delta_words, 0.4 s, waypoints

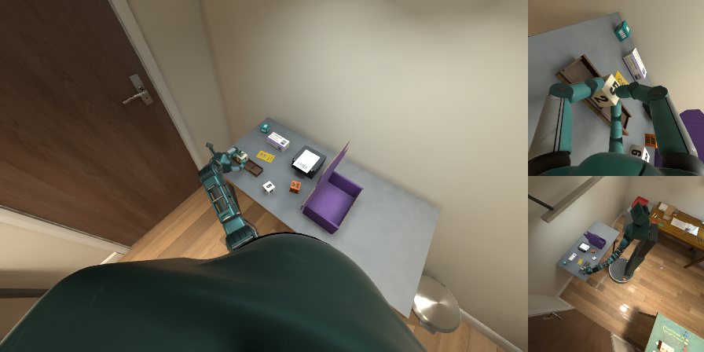R -116 646 539, 57 40 71, 81 -43 -41, 28, tips 0 -29 152, 7 4 145, -25 15 153. Base. Head 21 57. Camera 1514, 0 84 55, 100 0 0

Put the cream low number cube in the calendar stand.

R down 4 tipaway 0 close 15t500504498i500499500m507497498 B500500500
